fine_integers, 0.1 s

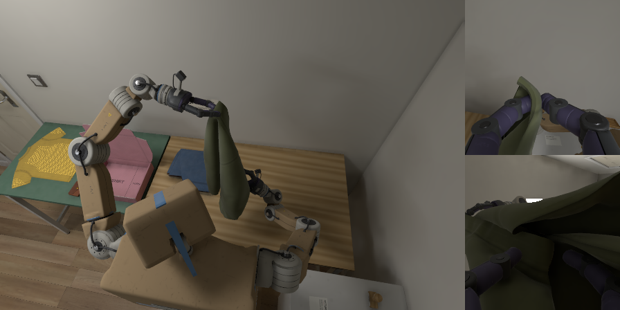R 400 -66 1234, 0 72 70, 0 70 -72, 43, tips 0 -30 146, 0 30 147. L 370 -30 1601, -14 -97 -20, -93 6 36, 0, tips 0 4 147, 0 -11 147. Base. Camera -172 -202 2144, 58 14 -80, 18 -98 -5
40027,-6625,123403,-8001,34,37,4323,0,-3018,14594,0,2965,14671,37001,-2996,160065,14447,-11348,7493,0,0,388,14652,0,-1100,14716,0,0,0

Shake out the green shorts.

39893,-5296,124006,-8055,43,-13,4340,0,-3027,14592,0,2978,14664,37018,-2966,160091,14442,-11352,7501,0,0,-2769,12446,0,3439,11378,17,-1,-1
